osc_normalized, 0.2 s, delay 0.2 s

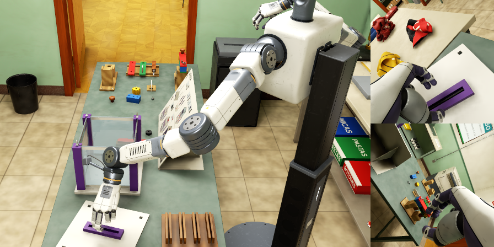R 429 -380 424, 42 -10 -90, 52 84 15, 22, tips 15 28 124, 24 65 125, 6 66 125, -10 41 66, -21 39 59. L 264 747 64, 1 0 -100, 47 -88 0, 48, tips 15 -15 124, 24 -78 125, 7 -78 125, -10 -40 67, -22 -39 59. Base. Camera -586 1364 1134, 54 -64 -54, -75 -66 5

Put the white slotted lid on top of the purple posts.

[0.000, 0.000, 0.000, 0.000, 0.000, 0.000, 0.54, 0.000, 0.000, 0.000, 0.000, 0.000, 0.000, 0.000, 0.000, 0.000, 0.000, 0.000, 0.000, 0.000, 0.000, 0.000, 0.006, 0.000, -0.038, 0.000, 0.000, 0.000, 0.00, 0.000, 0.000, 0.000, 0.000, 0.000, 0.000, 0.000, 0.000, 0.000, 0.000, 0.000, 0.000, 0.000, 0.000, 0.000, 0.000, 0.000, 0.000]
